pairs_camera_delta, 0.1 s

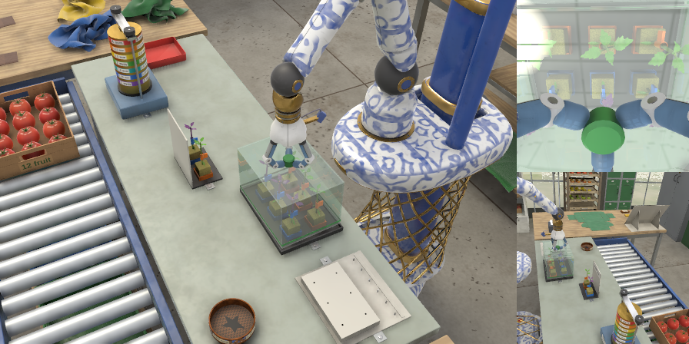R 76 -21 1351, 5 72 69, -7 69 -72, 24, tips 0 -20 132, 18 9 132, -17 10 132. Base. Camera 1105, 0 -72 -70

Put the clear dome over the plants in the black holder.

position x=-6 y=-3 z=+2 rotation rx=+0.0 ry=+0.0 rz=+0.1 grip=-15 thumb thumb_x=+0 thumb_y=+3 thumb_z=-2 index index_x=-6 index_y=-3 index_z=-3 middle middle_x=+6 middle_y=-3 middle_z=-3 | base forward=+0 left=+0 turn_left=+0.0
